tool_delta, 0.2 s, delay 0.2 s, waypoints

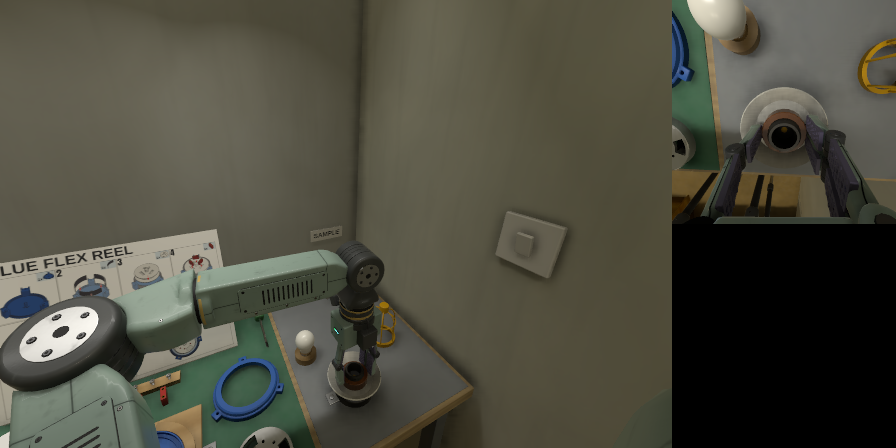R 37 476 383, 0 100 0, 87 0 49, 54. Base. Camera 534, 0 37 93, 100 0 0

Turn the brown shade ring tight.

R499500500500499580494 B500499500
